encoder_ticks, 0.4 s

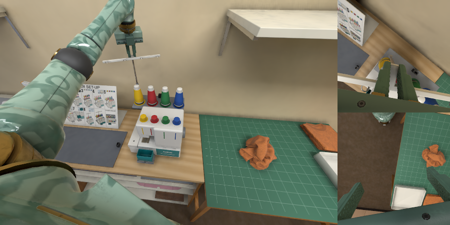R joints 159 55 -119 101 -107 143 -149, 339 -320 659, 1 0 -100, 70 71 0, 110. L joints 88 45 -49 54 102 -137 -84, 571 514 492, 16 21 -96, 75 -66 -1, 13. Torso joints 451. Base. Head 30 45. Camera 104 41 731, 62 35 -70, 50 -87 0
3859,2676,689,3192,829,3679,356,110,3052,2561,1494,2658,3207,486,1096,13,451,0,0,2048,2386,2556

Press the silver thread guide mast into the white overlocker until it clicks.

3859,2676,690,3192,830,3680,356,110,3103,2430,1499,2567,3156,520,954,0,451,0,0,2048,2386,2555
